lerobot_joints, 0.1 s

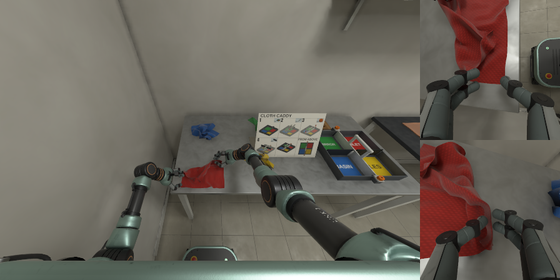R joints 40 -3 24 51 -58 -32, 625 -41 850, 22 70 -68, 95 0 31, 7, tips 0 -12 145, 12 12 146, -12 12 146. L joints 2 7 90 35 -78 -7, 485 169 863, 23 -47 -85, -96 0 -26, 32, tips 0 25 145, 12 -24 147, -12 -24 146. Torso joints 851. Base. Head 0 49. Camera 132 0 1610, 66 0 -75, 0 -100 0
{"right_j1.pos": 40.2, "right_j2.pos": -3.1, "right_j3.pos": 24.1, "right_j4.pos": 51.1, "right_j5.pos": -58.0, "right_j6.pos": -31.7, "right_grip.pos": 5, "right_thumb_x.pos": 0.0, "right_thumb_y.pos": -12.1, "right_thumb_z.pos": 144.9, "right_index_x.pos": 11.5, "right_index_y.pos": 11.7, "right_index_z.pos": 145.9, "right_middle_x.pos": -11.5, "right_middle_y.pos": 12.0, "right_middle_z.pos": 146.0, "left_j1.pos": 2.2, "left_j2.pos": 6.7, "left_j3.pos": 89.7, "left_j4.pos": 35.4, "left_j5.pos": -78.2, "left_j6.pos": -6.6, "left_grip.pos": 25, "left_thumb_x.pos": 0.0, "left_thumb_y.pos": 25.0, "left_thumb_z.pos": 145.5, "left_index_x.pos": 11.5, "left_index_y.pos": -24.1, "left_index_z.pos": 146.6, "left_middle_x.pos": -11.5, "left_middle_y.pos": -24.0, "left_middle_z.pos": 146.2, "t1.pos": 850.8, "forward.pos": 0.0, "left.pos": 0.0, "turn_left.pos": 0.0, "pan.pos": 0.0, "tilt.pos": 48.6}

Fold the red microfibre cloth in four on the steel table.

{"right_j1.pos": 40.2, "right_j2.pos": -3.1, "right_j3.pos": 24.0, "right_j4.pos": 51.1, "right_j5.pos": -58.0, "right_j6.pos": -31.7, "right_grip.pos": 28, "right_thumb_x.pos": 0.0, "right_thumb_y.pos": -26.7, "right_thumb_z.pos": 145.6, "right_index_x.pos": 11.5, "right_index_y.pos": 25.4, "right_index_z.pos": 146.7, "right_middle_x.pos": -11.5, "right_middle_y.pos": 25.5, "right_middle_z.pos": 146.6, "left_j1.pos": 2.2, "left_j2.pos": 6.7, "left_j3.pos": 89.7, "left_j4.pos": 35.4, "left_j5.pos": -78.2, "left_j6.pos": -6.6, "left_grip.pos": 25, "left_thumb_x.pos": 0.0, "left_thumb_y.pos": 24.8, "left_thumb_z.pos": 145.4, "left_index_x.pos": 11.5, "left_index_y.pos": -23.5, "left_index_z.pos": 146.5, "left_middle_x.pos": -11.5, "left_middle_y.pos": -24.1, "left_middle_z.pos": 146.2, "t1.pos": 850.8, "forward.pos": 0.0, "left.pos": 0.0, "turn_left.pos": 0.0, "pan.pos": 0.0, "tilt.pos": 48.6}
